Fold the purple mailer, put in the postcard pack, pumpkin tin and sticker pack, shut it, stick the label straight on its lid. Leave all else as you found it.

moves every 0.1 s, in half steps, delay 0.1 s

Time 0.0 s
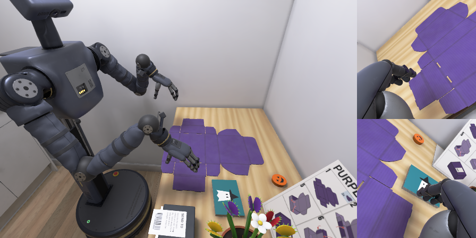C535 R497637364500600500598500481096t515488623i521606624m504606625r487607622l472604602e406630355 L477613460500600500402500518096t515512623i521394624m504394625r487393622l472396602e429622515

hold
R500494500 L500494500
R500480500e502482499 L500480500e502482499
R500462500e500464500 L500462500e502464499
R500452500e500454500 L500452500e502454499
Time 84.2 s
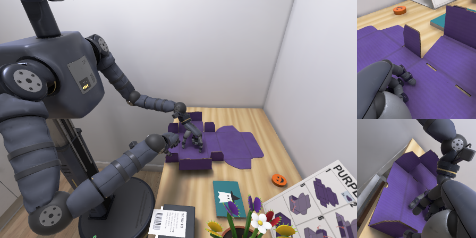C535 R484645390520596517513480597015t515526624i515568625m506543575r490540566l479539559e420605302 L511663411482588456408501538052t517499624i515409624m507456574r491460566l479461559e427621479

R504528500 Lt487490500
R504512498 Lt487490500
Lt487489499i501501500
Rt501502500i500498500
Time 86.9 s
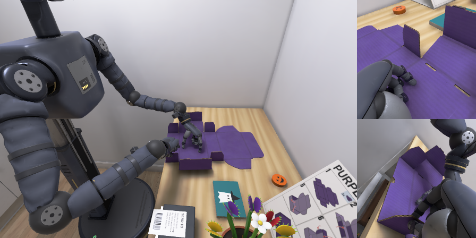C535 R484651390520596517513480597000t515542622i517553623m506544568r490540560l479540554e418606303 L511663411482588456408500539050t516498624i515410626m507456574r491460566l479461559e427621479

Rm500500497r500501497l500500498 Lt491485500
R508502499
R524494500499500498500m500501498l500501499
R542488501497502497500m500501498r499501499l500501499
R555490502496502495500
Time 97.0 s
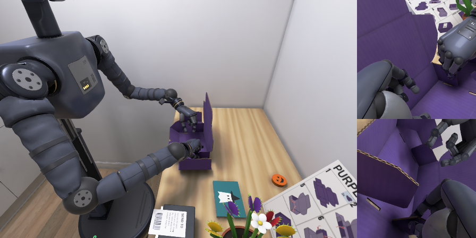C535 R516656391550586509511483598000t513542622i517553624m506545563r490543556l478542551e429609315 L509642425512589456422536551015t516474623i516432624m507456573r490460565l479461559e417619497

L511496530521524478500t499504501i499497501m500500501r500500501l500500501
L511498530521524478500t500496500i500505499m500500499r500500499l500500499
L509500529522524479500t500504501i499495501m500500501r500500501l500500501
L509500529523524479500t500503501
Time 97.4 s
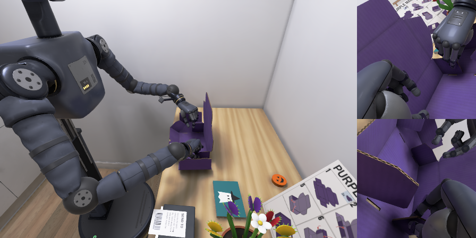C535 R516656391550586509511483598000t514542622i517553624m506545563r490543556l478542551e429609315 L511641432520592467439538569012t515472623i516434625m506456573r490460565l479461559e421613506

Rt510523489 L509500529523524479500
L509500529523524479500
L510500528522524479500
L511500530522524479500
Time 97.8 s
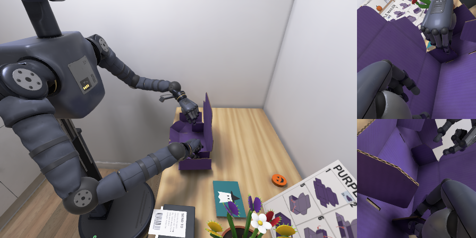C535 R516656391550586509511483598000t514541622i517553624m506545563r490543556l478542551e429609315 L513641438530593479458533585018t515476624i515430625m506456574r490460566l479461560e424608512

L509500531523524479500
L509500529523524477500
L509500531523524477500
L509500529522524479500
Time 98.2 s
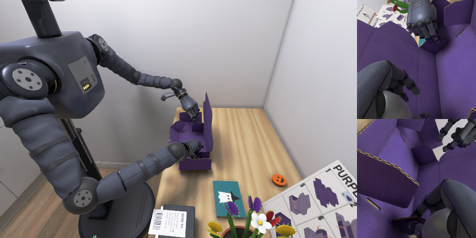C535 R516656391550586509511483598000t514541622i517553624m506545563r490543556l478542551e429609315 L516640445542590488479523595018t515476624i515430625m506456574r490460566l479461560e426603516

L504500520514516487500
hold
hold
Rt511523489
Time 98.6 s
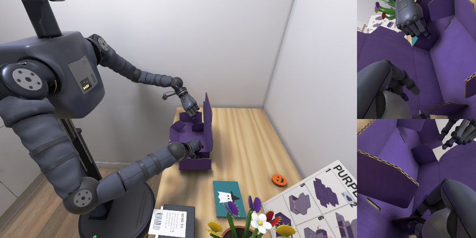C535 R516656391550586509511483598000t514541622i517553624m506545563r490543556l478542551e429609315 L517640449548587491490516598018t515476624i515430625m506456574r490460566l479461560e427600519

L502504499t500499500
L502526499i500501500
L502552499t500498500i500502500
L500568500500502500500t500495499i500504499m500500499r500500499l500500499
L500566500t500499500i500501500m499500500r499500500
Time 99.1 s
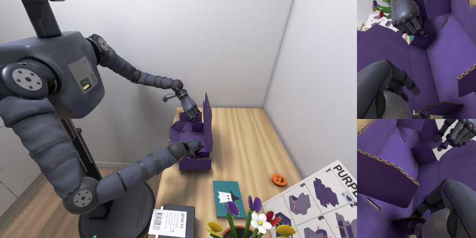C535 R516656391550586509511483598000t514541622i517552624m506545563r490543556l478542551e429609315 L517645449548587491489516598017t515475624i515431625m506456574r490460566l479461560e426602517

L500544500m499500500
Ll501500500
L500502500
Lt500498500i500503500m501500500r501500500
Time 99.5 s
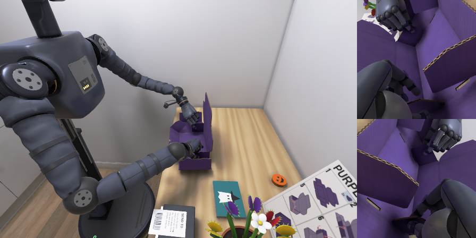C535 R516656391550586509511483598000t515541622i517552624m506545563r490543556l478542551e429609315 L517655449548587490490516598015t515474624i515432625m506456574r489460566l478461559e426605515

Lt500495499i500504499
Lt500498500i500502500
Lt500495499i500504499r500500499
Lt500499500i500500501r499500500
Lt500498500i500502500
Rt512523489i505474485 Lt501489497i501511497m500500498r500499498l500500499
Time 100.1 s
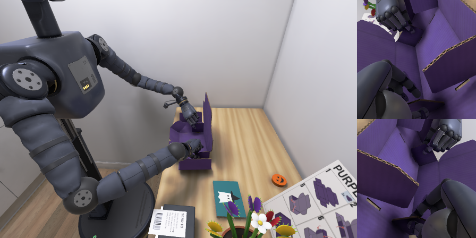C535 R516656391550586509511483598000t515541622i517552624m506545563r490543556l478542551e429609315 L517655449548587490490516598008t515469624i516436625m507456574r490460566l479461559e425605515

Lt500499500i500503499m499500500r500499500l500500501
Lt501493498i501508498m500500499r500500499l500500499
Lt499504501i499496501m500500501r500500501l500500501
Lt500496499i500503499m500500499r500500499l500500499
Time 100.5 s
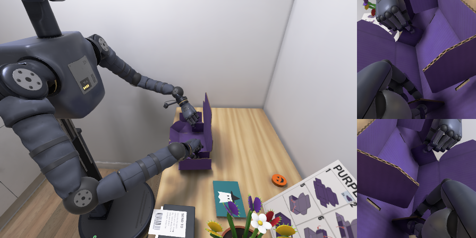C535 R516656391550586509511483598000t515541623i517552624m506545563r490543556l478542551e429609315 L517655449548587490490516598000t516463623i516443623m506456573r490460565l479461559e425605515

Lt499504502i499495502m500500501r500500501l500500501
Lt501495499i501505499m500500499r500500499l500500499
Lt500503502i500497502m500500501r500500501l501500501
Lt500497499i500502499l501500500
Lt501489497i501509497m500500498r500500498l501500498
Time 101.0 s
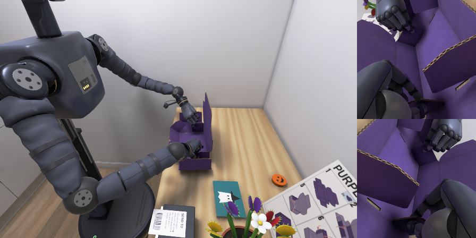C535 R516656391550586509511483598000t515541623i517552624m506545563r490543556l478542551e429609315 L517655449548587490490516598000t516463623i516443624m506456573r490460565l478461559e425605515

Lt500499500i499500500m500500501r500500501l500500501
Lt501493498i501506498m500500499r500500499l500500499
Lt502485494i503515494m500500497r500500497l500499498
Lt502482492i503518492m500500497r500500497l501500497
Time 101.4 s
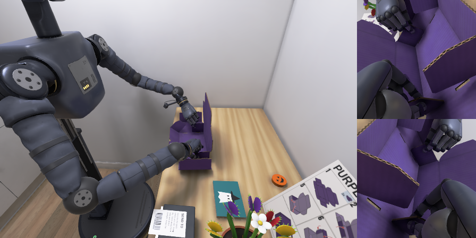C535 R516656391550586509511483598000t515541623i517552624m506545563r490543556l478542551e429609315 L517655449548587490490516598000t516460623i516445624m506456573r490460565l479461559e425605515

Lt502481492i503518492m500500497r500500497l501499497
Lt503478489i504521489m500500497r500500497
Lt504476488i505523488m500500497l500500498
L499504498m500500497r500500497l500500498
L496508495m500500497l500500498
L494510496501500497500
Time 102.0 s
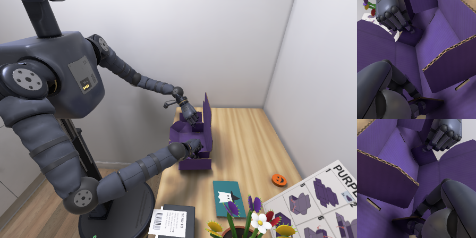C535 R516656391550586509511483598000t515541623i517552624m506545563r490543556l478542551e429609315 L517655448548587490490516598000t515458622i517446623m507456567r490460560l479460554e425605514

Rt510519492i504479489 L492512497m500500497r500499498l500499498
Rt504507498i501492497 L492512497
Rt500499500i500501500
Rt500498500i500502500 Lt505477489m500499499r500499499l500499499
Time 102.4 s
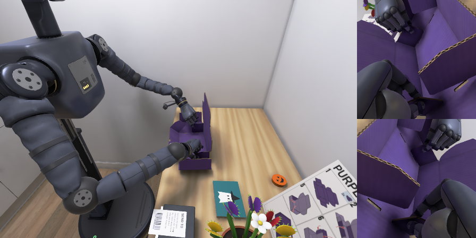C535 R516656391550586509511483598000t515540623i517552624m506545563r490543556l478542551e429609315 L516655448550586491490516598000t514458622i517446623m507456564r490459557l478459552e424605514

Rt501497500i500503500
Rt501497500i500503500
Lr499498499
Rt500498500i499503500m500500502r500499502l500499501
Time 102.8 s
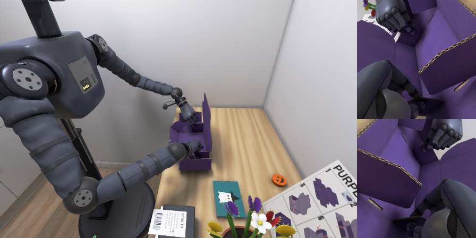C535 R516657391549587509511484598000t515537623i517556624m506545563r490543556l478542551e429609315 L516655448550586491490516598000t514458622i517446623m507455563r490458556l478458551e424605515

R500496500t500495501i499505501m500497504r500496503l501497503
R491474500t500494501i499506501m500500505r500498506l500499504
R482448499t500494501i499505501m500500504r500499504l501499503
R475434498t500495500i499506500m500502505r500500503l500501504
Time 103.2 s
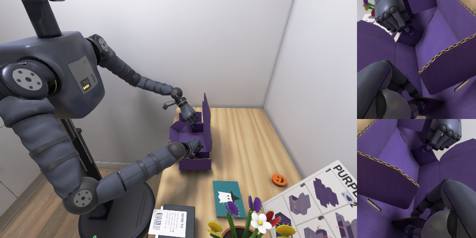C535 R515655391549587509511484598005t515532624i516561625m507543566r490540559l478540553e429609315 L516655448550586491490516598000t514458622i517446623m507455563r490457556l478458551e424605515

R471436500500500504500t500497500i499503500m500500506r500500502l501499504
R462448499503500516500t500496500i500504500r500500502l501499504
R453460499505498526500r500500502
R448470497506498532500t500496501i500503500r500500502
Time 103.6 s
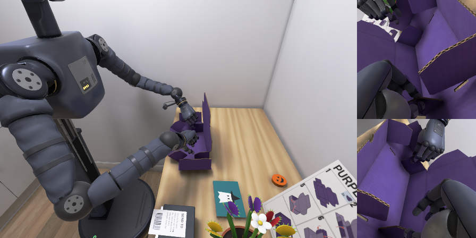C535 R508642391545589510512483598013t515528624i515567626m507544573r490540563l479539558e428606310 L516655448550586491490516598000t514458622i517446623m507455563r490457556l478458551e424605515

R446476496505498535500m500500501r500500502
R463486497504500524500t500498500r500500502
R487496499502500510500
R498502501 Lt506477489
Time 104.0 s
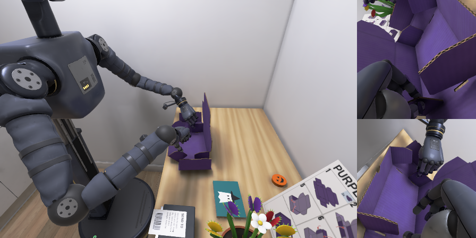C535 R497637390525596513515483597018t515524625i515569626m507544574r490540565l479539559e428604306 L516655448550586491490516598000t514458622i517446623m507455563r490457556l478458551e424605515

hold
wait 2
R500498500
R498496501
hold
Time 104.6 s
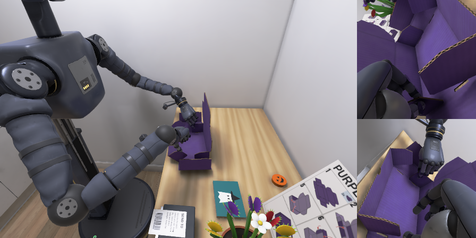C535 R497637390524596513515483597019t515523624i515569626m507544574r490540566l479539559e428604306 L516655448550586491490516598000t515458622i517446623m507455563r490457556l478458551e424605515

hold
hold
R499524498t500501500i500499500
R500548496
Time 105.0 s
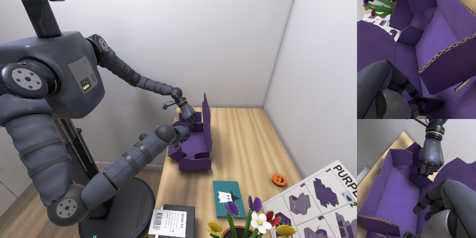C535 R497637390524596513515483597018t515523624i515569626m507544574r490540566l479539559e427604306 L516655448550586491490516598000t515458622i517446623m507455563r490457556l478458551e424605515

R500558496t500505499i500495499m500500499r500500499
R501552497t500502500i500499500m499500500r500501500
R500534500t500503499i500496499
Rt500499500i500501500r500500501
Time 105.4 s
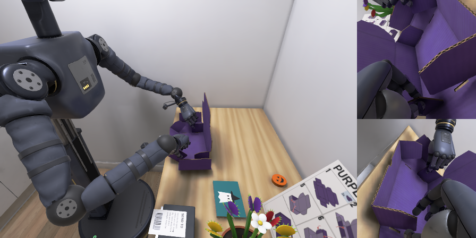C535 R496648390524596513515483597014t515526624i515567625m506544574r490540566l479539559e425606307 L516655448550586491490516598000t515458622i517446623m507455563r490457556l478458551e424605515

hold
Rt500501501i500499501 Lt507477489
Rt500504500i500495499m500500499r500500499
Rt500502500i499498500m501500500r500500499
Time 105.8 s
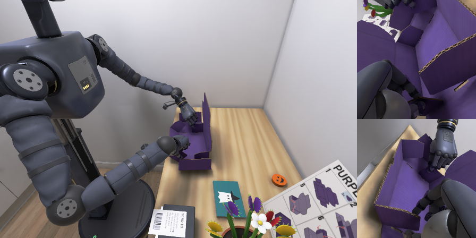C535 R496649390524596513515483597013t515527624i516566626m506544574r490540566l479539559e425607308 L516655448550586491490516598000t515458622i517446623m507455563r490457556l478458551e424605515

Rt501506498i501493498
Rt500502501i500499501m500500501
Rt500504499i500497499m499500500
Rt499499501i499501501
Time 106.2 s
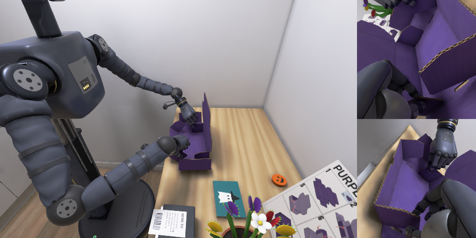C535 R496649390524596513515483597007t515531624i516562625m506544574r490540566l479539559e425607307 L516655448550586491490516598000t515458622i517446623m507455563r490457556l478458551e424605515

Rt500505499i500494499m500500499
Rt501511497i502488497m500500497r500500497l500500498
Rt500500501i500499500m500500501r500500501l500501500
Rt501505499i501495499m500500499r500500499l500500499
Rt501506498i501495498m500500497r500500497l501500497
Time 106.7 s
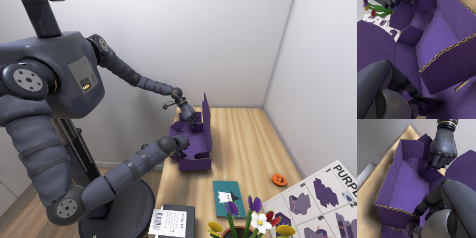C535 R496649390524596513515483597000t516538623i517554624m506544573r490540564l479539558e425607307 L516655448550586491490516598000t515458622i517446623m507455563r490457556l478458551e424605515

Rt501511497i502490497m500500497r500500497l501500497
Rt501515494i502487494m500500497r500500497
Rt502518493i503483492m500500497r500500497l500500498
Rt502522490i504478489l500500498
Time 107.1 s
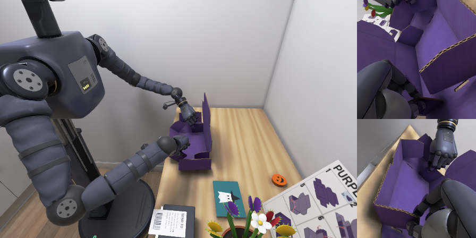C535 R496649390524596513515483597000t516540623i517553624m506544570r490540562l479539556e425607307 L516655448550586491490516598000t515458622i517446623m507455563r490457556l478458551e424605515

R504502500499500503500t503523489i505478488m500500497r500500497l500501498
R519506503498500510500t503525489i505477488m500500497r500501497l500501498
R535512504498500516500m500500497l500501498
R541518504497500519500m500500497l500501498
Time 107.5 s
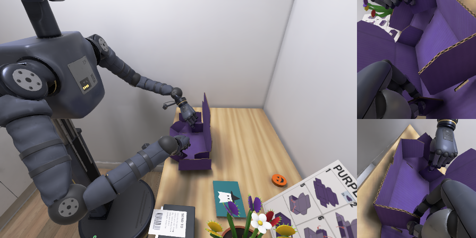C535 R498649390522597513515484597000t515540623i517552623m506544566r490540558l479540553e427606309 L516655448550586491490516598000t515458622i517446623m507455563r490457556l478458551e424605515

R541524504496500519500i505476487r499501499
R537530505496500519500
R533532505496500521500
R525530502501496522500m500501499r500502499l500501499
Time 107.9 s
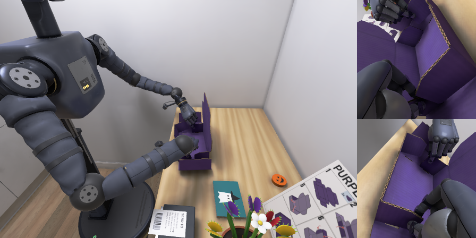C535 R505653391507599511517488598000t515541623i517552624m506544564r490541557l478541551e436605317 L516655448550586491490516598000t515458622i517446623m507455563r490457556l478458551e424605514

R519524498508494523500
R513518494514492527500
R508516494517490528500
R509518496517488529500
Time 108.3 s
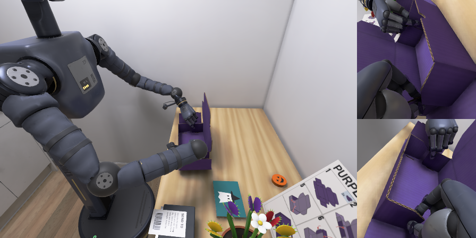C535 R508657391489598515515486598000t515541623i517552624m506545563r490543556l478542551e444603325 L516655448550586491490516598000t515458622i517446623m507455563r490457556l478458551e424605514

R509518496517490528500
R505520496508494518500
R502524495502498510500
hold
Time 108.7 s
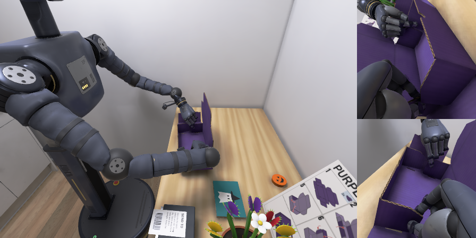C535 R509656391473593525511477597000t515541623i517553624m506545563r490543555l478542550e451600333 L515655448550586491490516598000t515458622i517446623m507455563r490457556l478458551e424606514

hold
Le494508492
Le487520480
Le478534466
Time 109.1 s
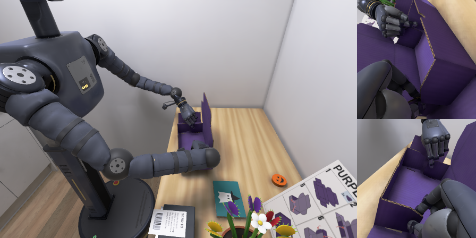C535 R509656391473593526510476597000t515541623i517553624m506545563r490543555l478542550e451600334 L515655448550586491490516598000t515458622i517446623m507455563r490457556l478458551e424606514

Le477540458
Le477540453
Le479536448
Le481532452
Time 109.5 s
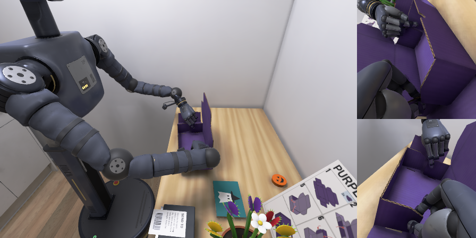C535 R509656391474593526510476597000t515541623i517553624m506545563r490543555l478542550e451600333 L515655448550586490491517598000t515458622i517446623m507455563r490457556l478458551e420613506

hold
hold
hold
Lt505485494i503516493
Lt501496499i500504499
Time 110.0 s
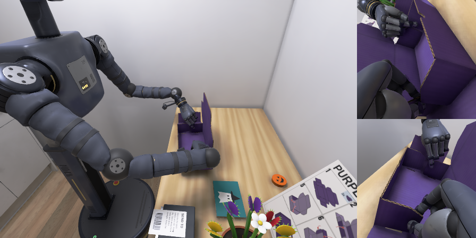C535 R509656391474593526510476597000t515541623i517553624m506545563r490543555l478542550e451600333 L515655448550586491490516598000t515458622i517446624m507455563r490457556l478458551e418617500

Lt500501500i500499500
Lt500502500i500498500
Lt501502500
Li500499500
L504496500t500506500i499496500m500500501r500501501l500500501
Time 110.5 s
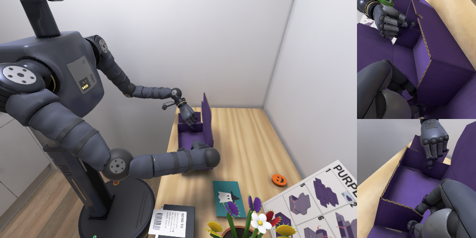C535 R509656391474593526510476597000t515541623i517553624m506545563r490543555l478542550e451600333 L515656448550586491491516598000t515461623i516443624m507455563r490457556l478458551e418617500

L497468499t500508501i499494501m500502504r500502504l500502504
L491442500t500510501i499491501m500501507l500501503e493494514
L487432501498498501500t500508501i499494501m500500505r500502506l501502505
L486440504497494503500t500507501i500495501m500500503l501500503
